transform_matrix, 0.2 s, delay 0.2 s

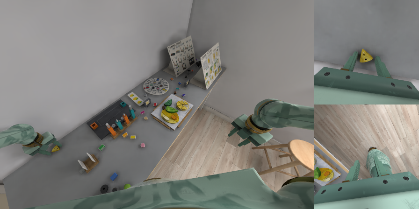R 248 -398 192, 0 -1 -100, -94 -34 1, 42. L 395 571 15, -1 0 -100, -70 72 1, 51. Base. Head -8 50. Camera 113 -11 665, 64 -9 -77, -14 -99 0
right matrix: 0.337 -0.942 -0.004 0.248 -0.942 -0.337 -0.007 -0.398 0.006 0.006 -1.000 0.192; gripper: 0.042
left matrix: -0.718 -0.696 -0.007 0.395 -0.696 0.718 0.000 0.571 0.005 0.005 -1.000 0.015; gripper: 0.051
base: 0.000 0.000 0.000
head: -0.141 0.874

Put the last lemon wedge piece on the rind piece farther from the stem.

right matrix: 0.337 -0.942 -0.004 0.248 -0.942 -0.337 -0.007 -0.398 0.005 0.006 -1.000 0.192
left matrix: -0.718 -0.696 -0.007 0.394 -0.696 0.718 0.001 0.571 0.004 0.006 -1.000 0.016; gripper: 0.021
